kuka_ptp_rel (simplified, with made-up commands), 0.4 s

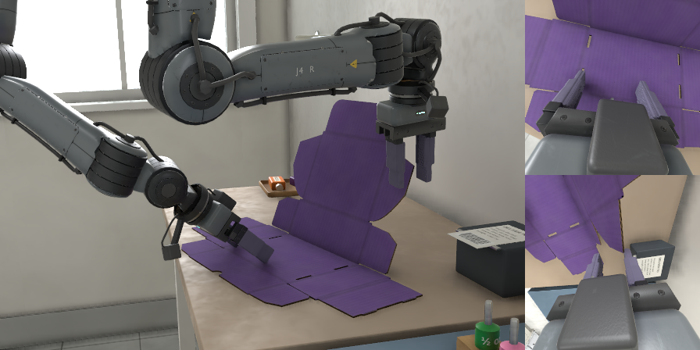R joints -3 -7 12 105 -11 -94 -73, 429 -264 961, 12 7 -99, 94 -33 9, 40. L joints -15 4 -59 76 44 -16 13, 296 -19 821, 74 -13 -66, -17 -99 0, 94. Torso joints 630. Base. Camera -390 -854 1182, 64 74 -21, 75 -66 -3

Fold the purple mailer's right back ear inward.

R: PTP_REL {A1 -3.44, A2 -0.50, A3 2.65, A4 1.11, A5 8.75, A6 7.80, A7 12.12}
R: GRIP(80.5)
